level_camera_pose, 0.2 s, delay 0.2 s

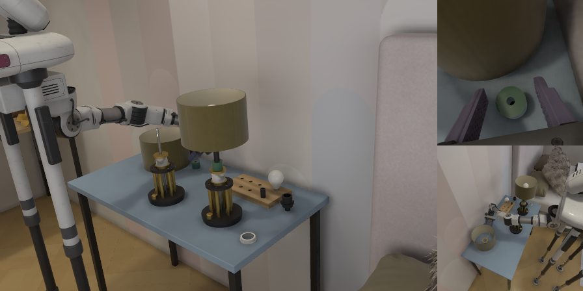R -171 744 1862, -55 70 44, 62 -1 78, 56. Base. Camera 802, -3 35 94, 100 8 0
R457686716445570544562499578056 B500500500

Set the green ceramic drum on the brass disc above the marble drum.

R457687715445570545562499578056
